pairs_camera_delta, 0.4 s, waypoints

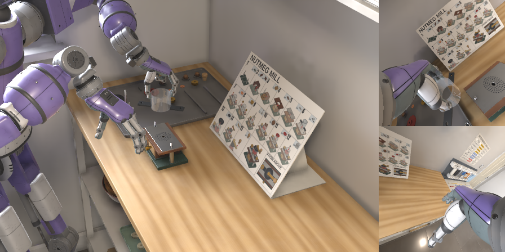R -167 32 1451, 0 85 53, 93 19 -30, 96, tips 15 -12 123, 21 106 124, 4 106 125, -13 107 122. L -94 -107 1974, 1 85 53, -96 15 -22, 60, tips 16 -9 124, 24 -83 125, 6 -84 125, -10 -43 56. Base. Camera 1120, 0 -84 -54

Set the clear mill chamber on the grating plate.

R: position x=-1 y=-1 z=+1 rotation rx=+0.0 ry=+0.1 rz=-0.1 | L: position x=+10 y=+32 z=-51 rotation rx=-0.5 ry=+24.5 rz=+15.3 grip=-14 thumb thumb_x=+1 thumb_y=-18 thumb_z=-2 index index_x=-1 index_y=+10 index_z=+0 middle middle_x=+0 middle_y=+8 middle_z=-1 ring ring_x=+0 ring_y=+1 ring_z=+0 | base forward=+0 left=+0 turn_left=+0.0
